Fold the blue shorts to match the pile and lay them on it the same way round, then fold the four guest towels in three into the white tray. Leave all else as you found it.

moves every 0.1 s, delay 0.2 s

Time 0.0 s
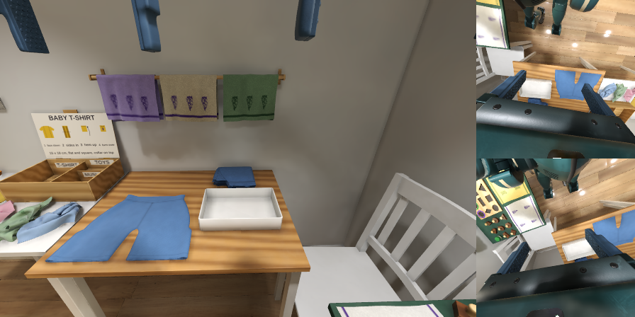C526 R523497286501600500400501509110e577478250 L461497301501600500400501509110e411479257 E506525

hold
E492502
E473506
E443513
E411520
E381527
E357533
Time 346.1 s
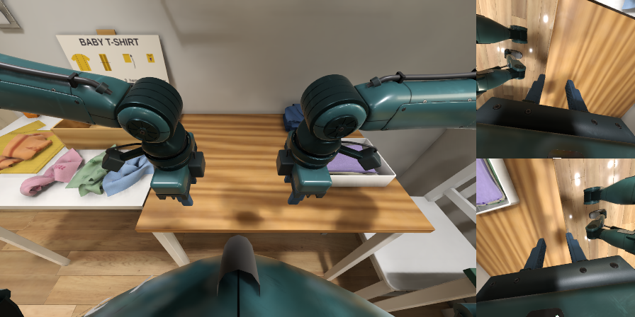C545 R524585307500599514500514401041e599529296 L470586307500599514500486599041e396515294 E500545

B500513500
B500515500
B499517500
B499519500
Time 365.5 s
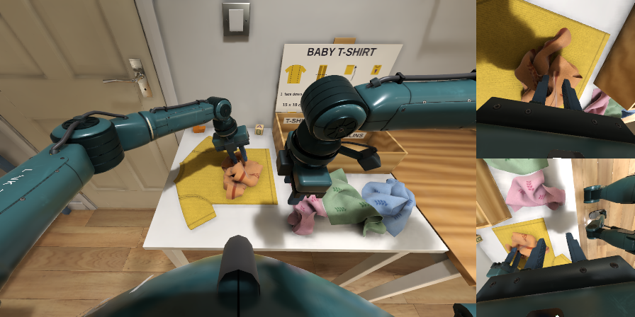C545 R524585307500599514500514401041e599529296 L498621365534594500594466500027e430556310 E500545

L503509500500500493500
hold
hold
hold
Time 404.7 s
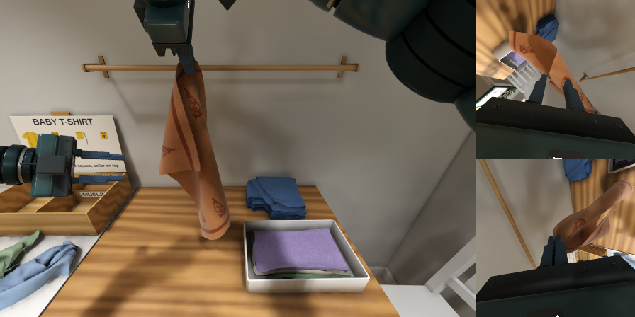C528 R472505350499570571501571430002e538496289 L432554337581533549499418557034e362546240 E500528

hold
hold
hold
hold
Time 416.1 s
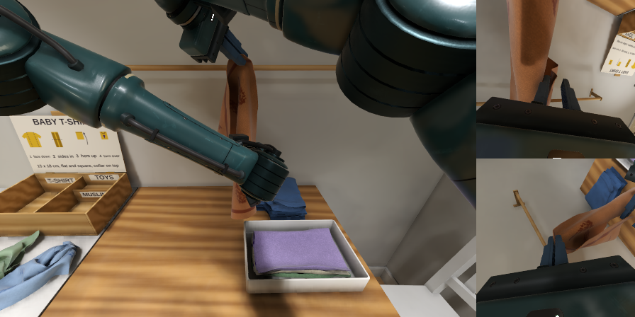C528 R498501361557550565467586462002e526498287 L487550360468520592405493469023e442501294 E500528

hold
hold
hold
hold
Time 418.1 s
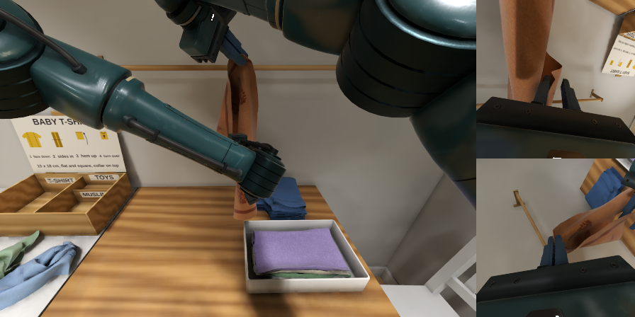C528 R498501361557550565467586462002e526498287 L487551360468520593405493469023e441501295 E500528

hold
hold
hold
hold
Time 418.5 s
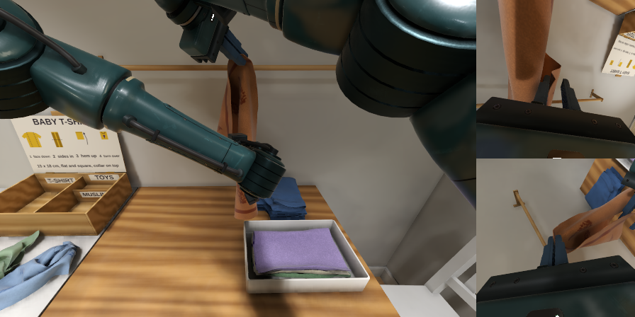C528 R498501361557550565467586462002e526498287 L487551360468520593405493469023e441501295 E500528

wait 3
L501500501499500500488
L502500503499500500477
L502500503500500500500
L502501502
hold
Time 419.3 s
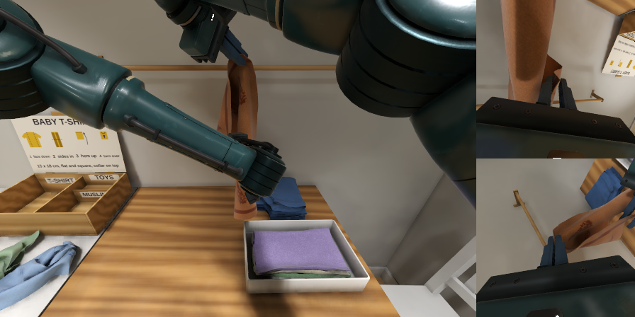C528 R498501361557550565467586462002e526498287 L487551361468521592405493469005e442501295 E500528

hold
hold
hold
hold
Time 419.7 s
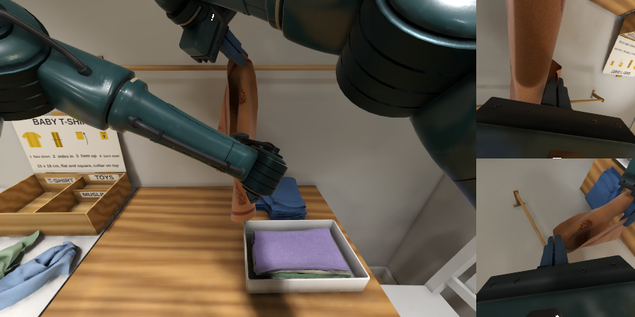C528 R498501361557550565467586462002e526498287 L488551361468521592405493469002e442501295 E500528

hold
hold
hold
hold
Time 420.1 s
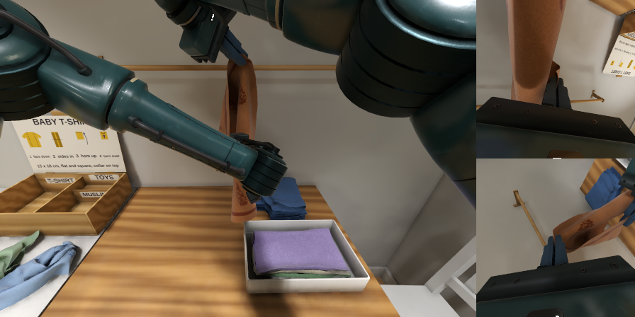C528 R498501361557550565467586462002e526498287 L488551361468521592405493469002e442501295 E500528

hold
hold
hold
hold
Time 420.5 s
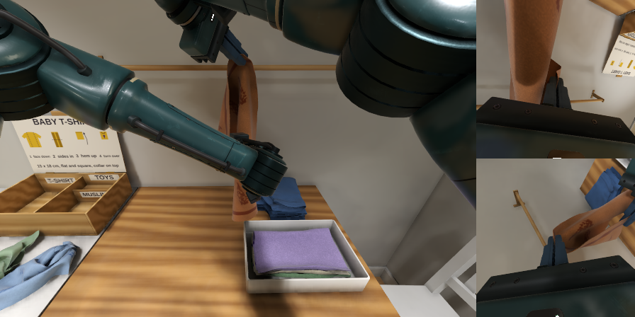C528 R498501361557550565467586462002e526498287 L488551361468521592405493469002e442501295 E500528

hold
hold
R500500500500499500500 L499500500499501501500
R498500499499495500500 L493499498496504504500
R497501497498490501500 L486498496492507507500
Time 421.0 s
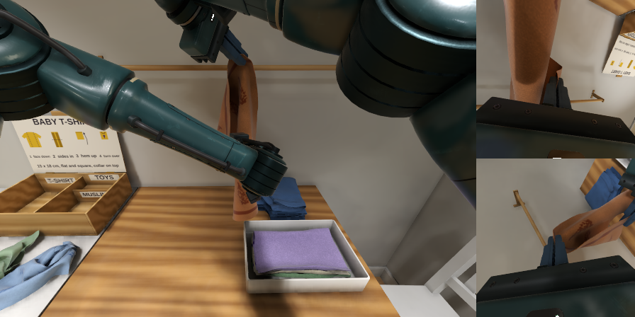C528 R498501361557550565467586462002e527498287 L488551361468521592405493469002e442501295 E500528

R495501496497488502500 L482497495490508509500e473486488
R495502497496487502500 L482497495490509510500e473486487
R496502497496487502500 L482497495490509510500e472488486
R496503497496487502500 L482496495490509510500
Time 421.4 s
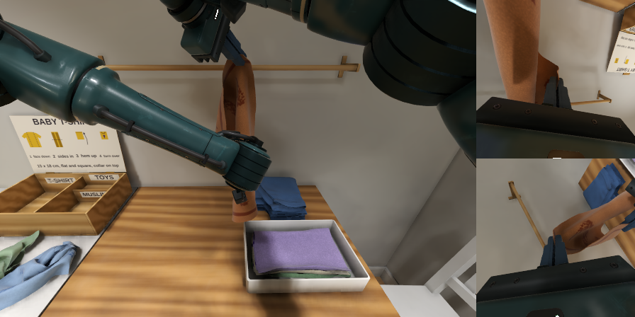C528 R497501360546553571472585455002e535495288 L482550360475528593404480480002e432496291 E500528

R495503497497487502500 L482495495490509510500
R495503497497487502500 L481494496490509509500
R495503497496487502500e519498501 L480494496490509509500
R496503497496487502500e517498501 L480494496490509510500
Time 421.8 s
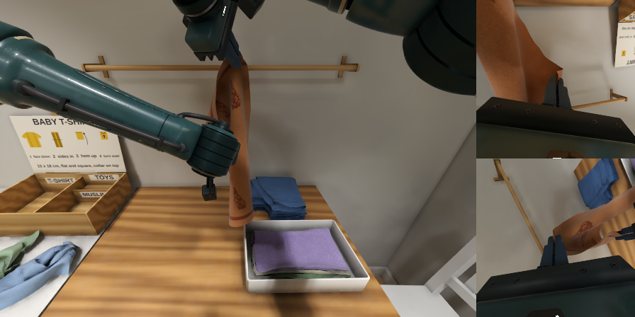C528 R495502358531558576479582446002e544494289 L475548358482538591406465496002e419493285 E500528

R496502497496489502500 L480493496491510511500
R497503497496492501500 L480491496491511512500e470503484
R497504497496493500500 L478490497492512512500e466509486
R496505497497493500500 L477489497493513512500e467510485
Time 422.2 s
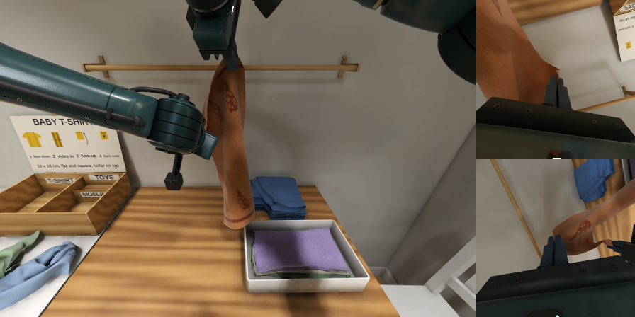C528 R493503357516563576487578439002e550494289 L466545356488549587413453515002e407493277 E500528

R497505497497493501500 L477488497493512513500e470510486
R498505497497493501500 L477486497492512513500e473512487
R498505498496492500500 L477486497492512513500
R496506498496492500500 L478486497493513512500
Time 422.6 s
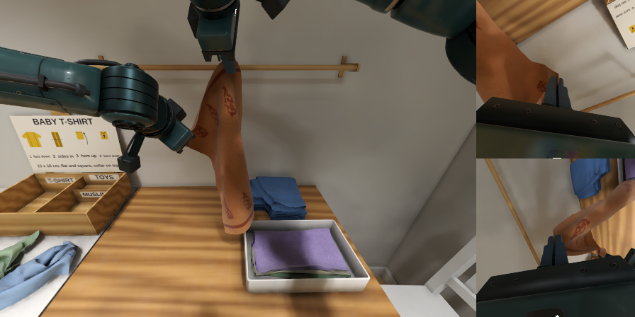C528 R492505356509566575493575434002e554495290 L457540355494557582427441535002e394497272 E500528

R497505498496493500500 L480484498493513512500
R497505497497494501500 L482483498493513513500
R497505497497496500500 L484483498494512513500
R498506498498498500500 L485482499495512513500
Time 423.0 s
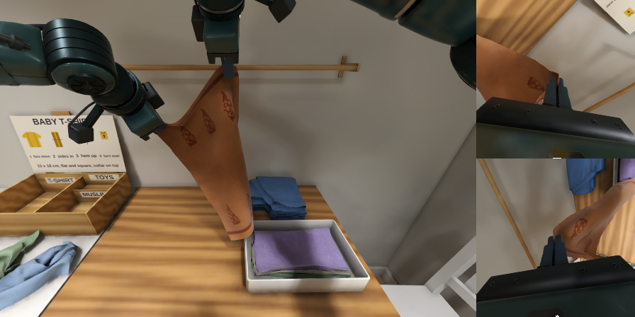C528 R491508355501570571500571430002e556497292 L448534353499565576446435554002e387500266 E500528

R498506499498500500500 L485480499496512513500
R499506499498500500500 L486479499496512512500
R499506498498500500500 L487477499497512512500
R498506498498500500500 L488476500497511512500e503494496
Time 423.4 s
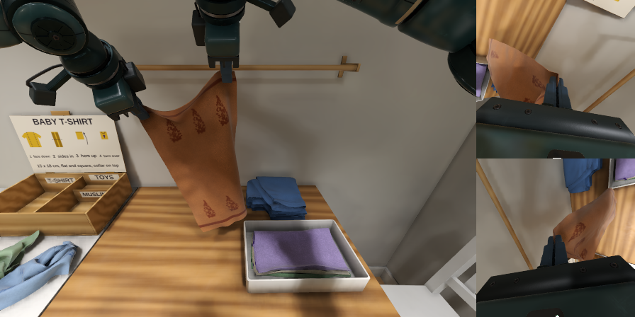C528 R490510354499572569501569428002e556498293 L441526353499570571469432566002e386500264 E500528

R498506498498500500500 L490475499496512512500
R499506499 L492476499496511511500
R499504500499500500500 L495485500498507507500
hold
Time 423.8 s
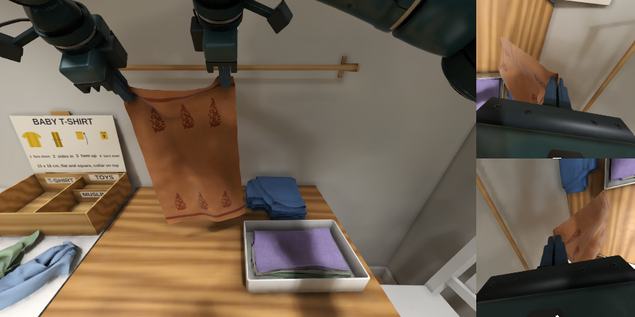C528 R489513353499574567501567426002e556499293 L437516352500574568493433573002e387498263 E500528

hold
R500500499
L500500500
hold
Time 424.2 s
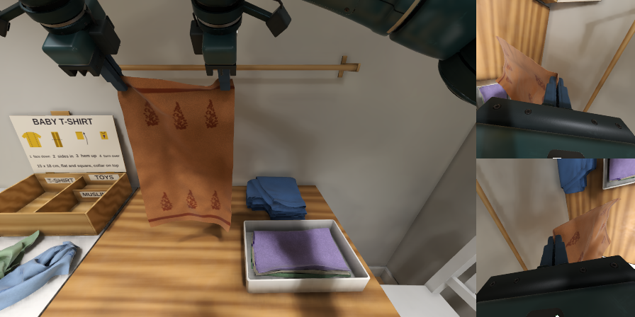C528 R489513353499574567501567426002e556499293 L436513352499574567498433574002e388497263 E500528

hold
hold
hold
hold
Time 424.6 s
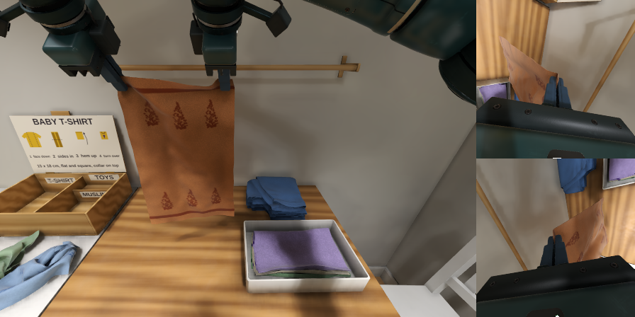C528 R489513353499574567501567426002e556499293 L436513352499574567498433574002e388497263 E500528

hold
hold
hold
hold
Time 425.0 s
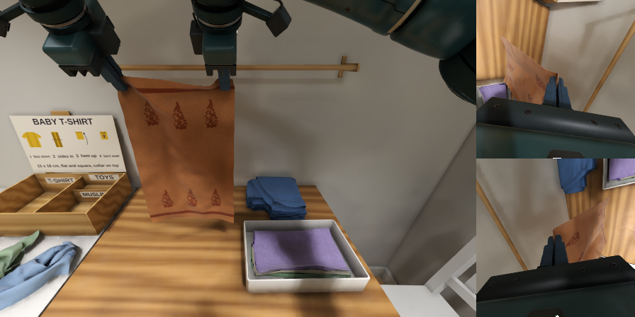C528 R489513353499574567501567426002e556499293 L436513352499574567498433574002e388497263 E500528

hold
hold
hold
hold
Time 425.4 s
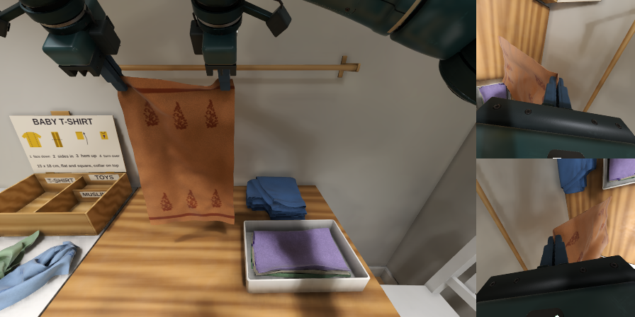C528 R489513353499574567501567426002e556499293 L436513352499574567498433574002e388497263 E500528

hold
hold
hold
hold
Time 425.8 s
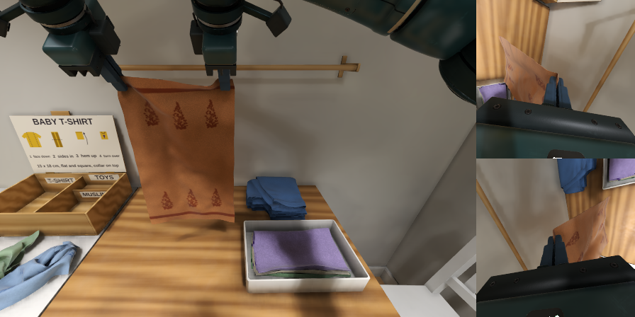C528 R489513353499574567501567426002e556499293 L436513352499574567498433574002e388497263 E500528

hold
R500503507 L499503507
R500506514501500500500 L499506514501500501500
R500509521502500500500 L499509521502500501500
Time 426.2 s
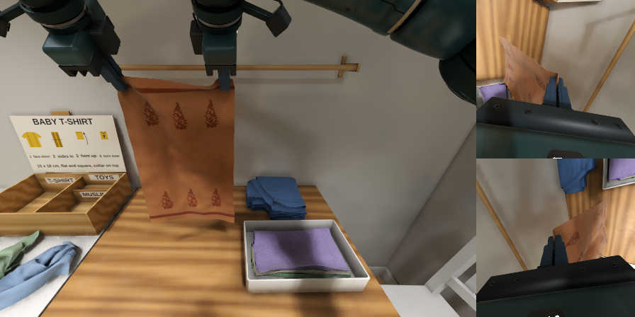C528 R489513353499574567501567426002e555499294 L436513352499574567498433574002e388498264 E500528

R499510524503500500500 L499509524503501500500
R499511526503500500500 L499510526503501500500e505502511
R499512528503500500500 L498512528503500500500e507502512
R500513530503500500500 L498513530503500500500e508504515
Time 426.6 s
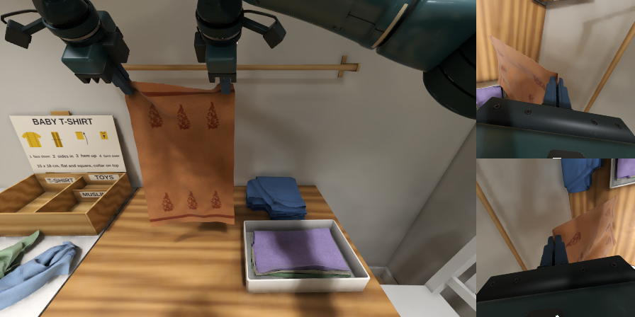C528 R488517362499572569501569428002e553503296 L435517361499572569499431572002e390499268 E500528

R499513532503500500500 L498514532503500500500e508506517
R499514532503500500500 L498513532503500500500
R499514532503500500500 L498513532504500500500
R500513531503500500500 L499513531504500500500
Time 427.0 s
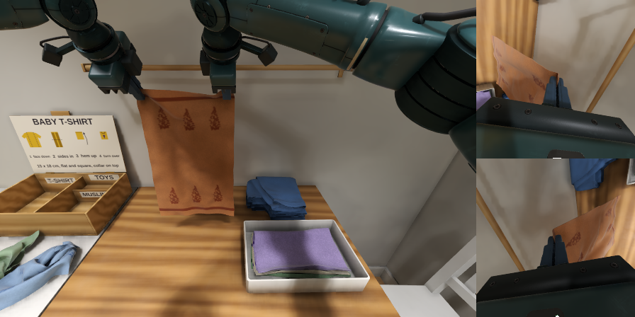C528 R488522375499570572501572430002e549508299 L434523374499570572499428570002e393501275 E500528

R500512530503500500500 L499512530503500500500
R500511527503499500500e487510503 L499511527503500500500
R499511524503499500500e486509502 L498510525503500500500e510506513
R499508521503500500500 L498508521
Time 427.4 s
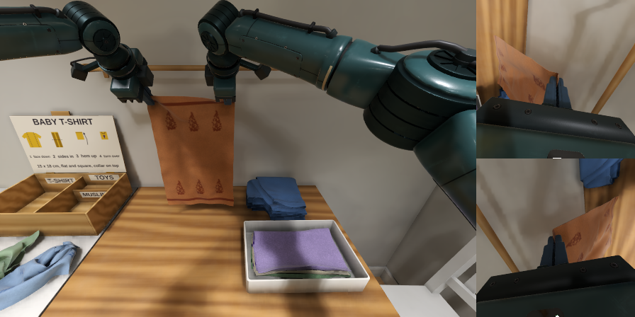C528 R488528388499567574501574433002e543514302 L434528387499567574499426567002e397505283 E500528

R499507517 L499506517502500500500
R500504510 L500504510
R500501503501500500500
hold
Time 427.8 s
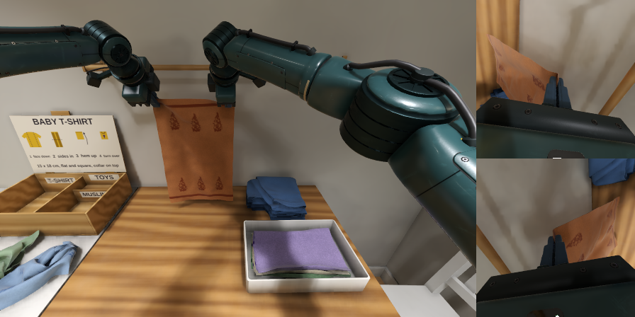C528 R488531396499565576501576435002e538517302 L433531395499565576499424565002e400507286 E500528

hold
hold
hold
hold
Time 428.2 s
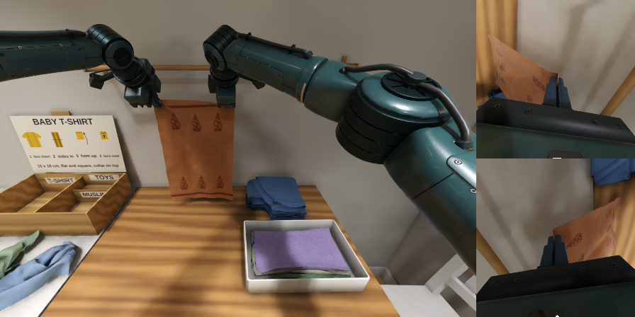C528 R488531396499564577501577436002e538517302 L433531395499564577499423564002e400507287 E500528

hold
E502503
E513519
E529541
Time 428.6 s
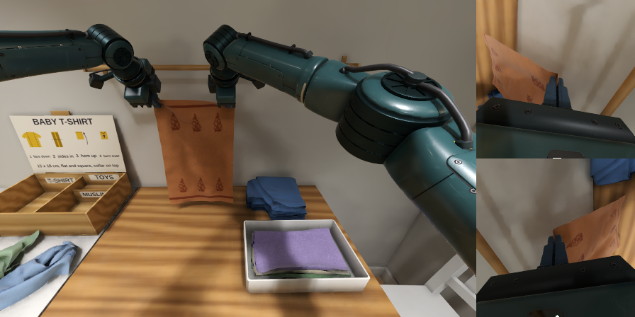C528 R488531396499564577501577436002e538517302 L433531395499564577499423564002e400507287 E500528

E541557
E537552
hold
hold
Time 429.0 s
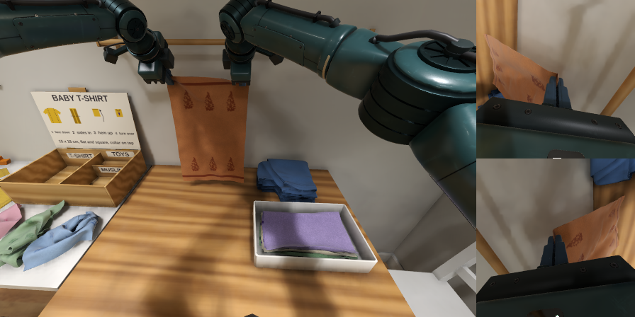C538 R507528397507564576494577436002e547513298 L452528402507564576506423564002e408503298 E507537

hold
hold
hold
hold
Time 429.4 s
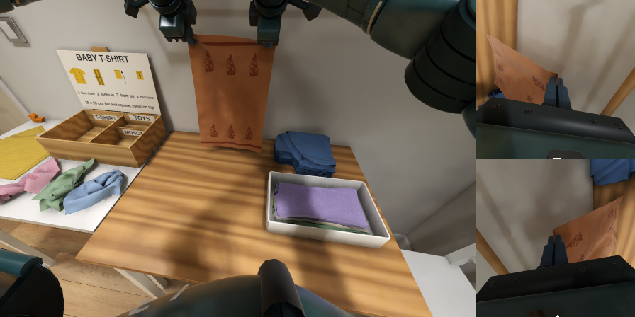C542 R516526397512564576490577436002e550511296 L462526405511564576509423564002e412502303 E510542

hold
hold
hold
hold
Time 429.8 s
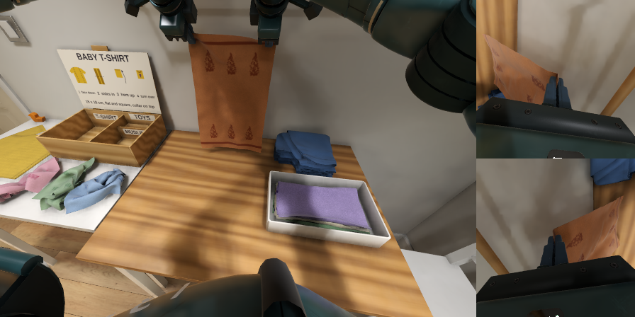C542 R516526397512564576490577436002e550511296 L463526405512564576509423564002e412502303 E510542

hold
R500505500 L500505499
R500510499499500500500 L500510499499500500500
R500512498 L499512498
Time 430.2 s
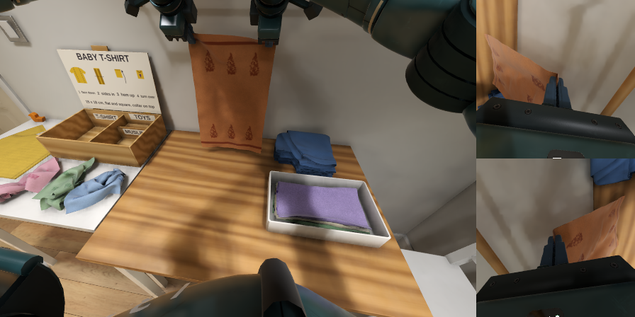C542 R516526397512564576490577436002e551511296 L463526405512564576509423564002e412502303 E510542

R500510496499500500500 L499511496499500501500
R499508490498500500500 L498509490498500501500
R498507483497500500500 L497507483497500501500
R496507477496500501500 L496507476496501500500e486495489
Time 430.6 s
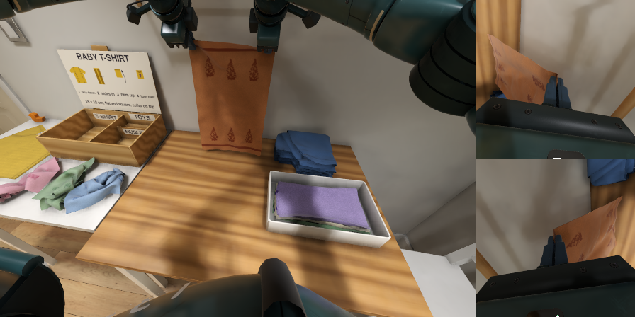C542 R516531395512566575490576435002e554512296 L462531404511566575510425565002e410503303 E510542

R496508473496500501500 L496508472496500500500
R496512473495500501500 L496512473495500501500
R497517477494500501500e513498498 L497518477494500501500
R497524479493500501500e511501499 L497524479494500501500
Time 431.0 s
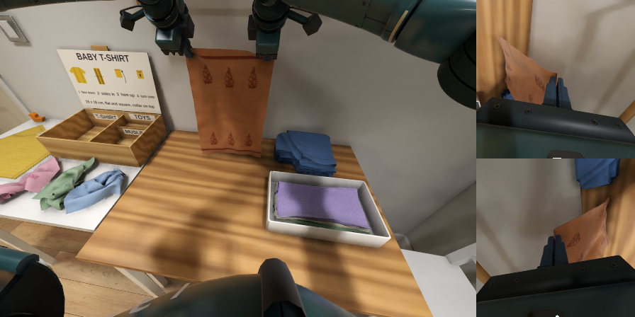C542 R515534386511569571489572432002e562511295 L461534394511569571510428569002e404501298 E510542

R496527478493500501500e511504500 L497526478494500501500
R496529475492500501500e511507501 L496528475492500501500
R495530472492500501500e511507501 L495530472491500501500
R495532470491500501500e511507500 L495533470491500502500
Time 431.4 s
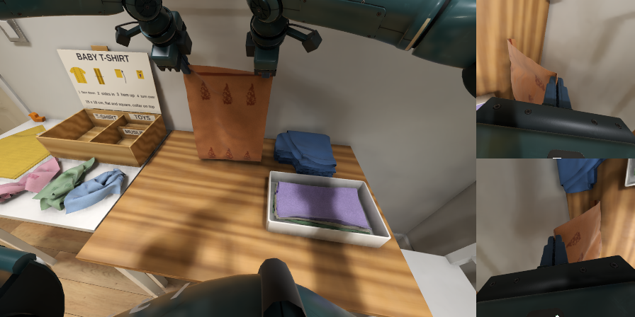C542 R513544376510576565488565425002e567512295 L459544384510575565511434575002e399503296 E510542

R495533469491500501500 L495533469491501502500e485515498
R495535467490500501500 L495535467491501502500e484518498
R495535466490500501500 L494535466491500501500e486514496
R495536466490500502500 L495535466490500501500e488510495
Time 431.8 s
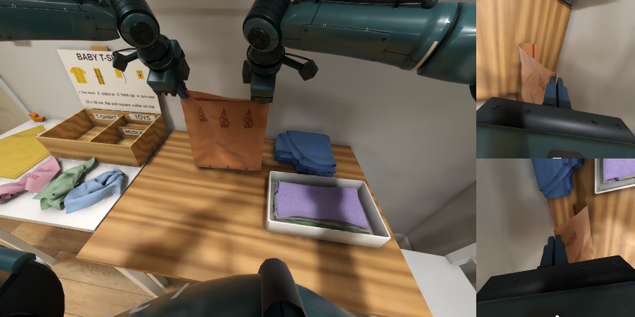C542 R511558363509583555487556418002e571516295 L457558372508583555513445582002e393508295 E510542

R495535466491500502500 L495535466490500501500
R494536466491500501500 L495536465491500502500e488518498
R494536465491500501500 L494536465491500502500
R494537464491500501500 L494536465491500501500
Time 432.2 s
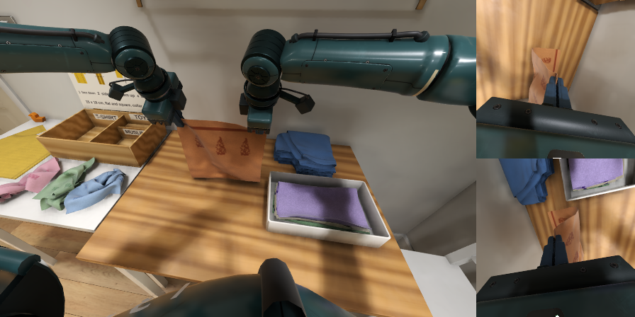C542 R509573349507590544486544411002e574521296 L455573357507590543514456589002e388514293 E510542

R495536465492500502500 L495536465492500501500
R495537464491500502500 L495537464492500501500e490520498
R494536464491500501500 L494537464491500501500e492521499
R494536464491500501500 L494537464491500502500
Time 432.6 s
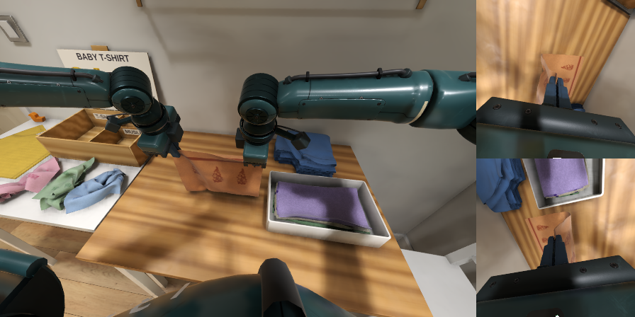C542 R507588334505594532486533407002e576528297 L453588342505594533514467593002e384521292 E510542

R494536465492500501500 L494536465492500502500e494519499
R495536466493500501500e497518503 L495535466493500501500e492523497
R494536465494499501500e495519503 L495536465494500500500
R494536465495500501500e495520502 L494536465495500500500e493524495
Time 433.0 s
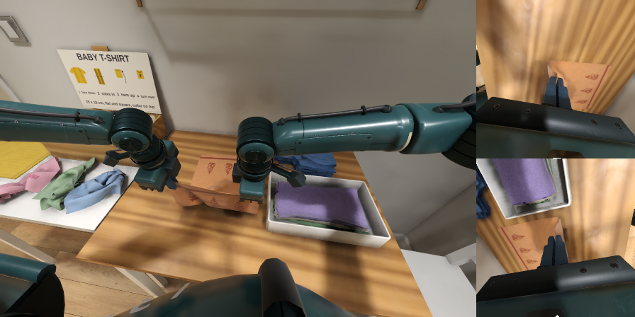C542 R505603319504598521485521403002e575536298 L451603327503598521515479597002e380530291 E510542

R494536466495500501500 L495535466495500501500
R495533470495500501500 L495532470495500501500
R496525476496500501500 L497525476495500500500e497517498
R498522481497500501500 L497521481e497516498
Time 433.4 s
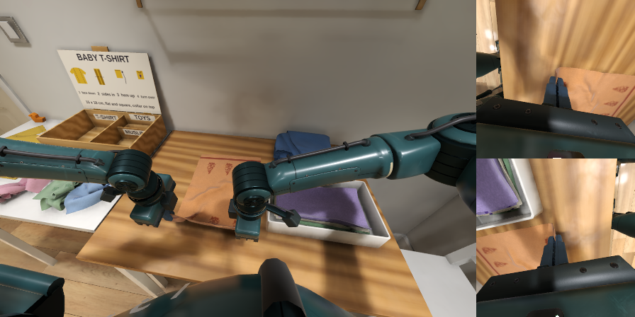C542 R502618305502599514485514402002e573545299 L449618313502599514515486598002e379538290 E510542

R498517486e499509500 L497517487e499512498
R498513491e496508500 L499513491
R499509494 L499510494
R500506497 L500505497
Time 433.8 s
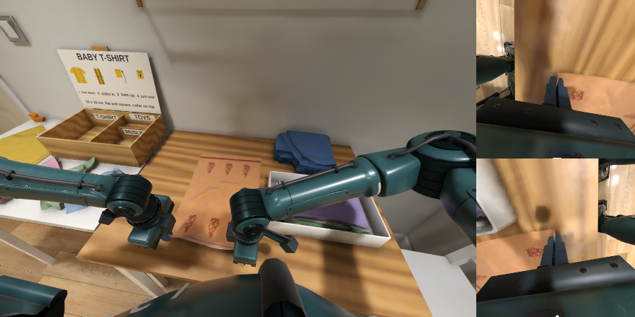C542 R501627298501599510485510402002e571550299 L447627306502599510515490598002e378543289 E510542

hold
hold
hold
hold
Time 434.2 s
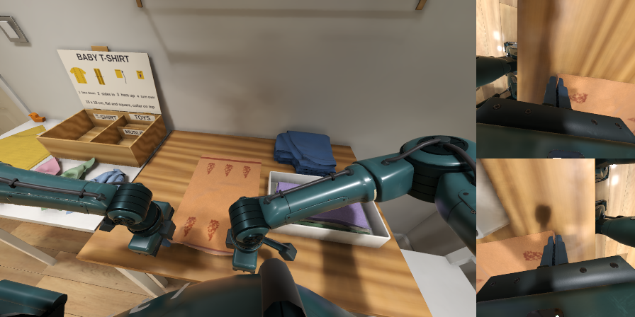C542 R501629296501599510485510402002e571551299 L447629305502599510515489598002e378544289 E510542

R499500497500500500510 L499500497500500501510
R499500494500500500518 L499500494499500501518
R499499494499500500500 L499500493
R499499495499500500518 L499499495499500500516
R499498497499500500500 L499498496
R500497498499500500508 L500496498499500500508
